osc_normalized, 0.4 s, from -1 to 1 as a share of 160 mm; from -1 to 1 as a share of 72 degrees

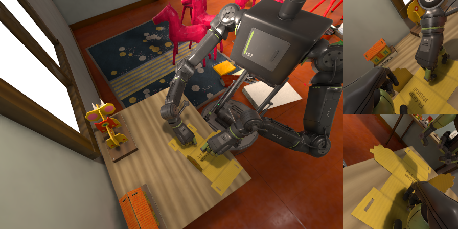R 526 -39 -1, 1 -4 -100, -4 100 -4, 27, tips 16 18 106, 16 77 107, 6 44 74, -10 40 66, -22 39 60. L 506 96 99, 9 -4 -100, -95 31 -10, 28, tips 16 -17 106, 16 -77 108, 6 -43 74, -10 -40 66, -21 -39 59. Base. Camera 762 165 806, -31 -40 -86, -72 69 -6

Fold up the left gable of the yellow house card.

[0.000, 0.000, 0.000, 0.000, 0.000, 0.000, 0.33, 0.000, 0.000, 0.000, 0.000, 0.000, 0.000, 0.000, 0.000, 0.000, 0.000, 0.000, 0.000, 0.000, 0.000, 0.000, -0.465, 0.049, -0.276, -0.009, -0.047, -0.191, 0.42, 0.000, 0.000, 0.000, 0.000, 0.000, 0.000, 0.000, 0.000, 0.000, 0.000, 0.000, 0.000, 0.000, 0.000, 0.000, 0.000, 0.000, 0.000]
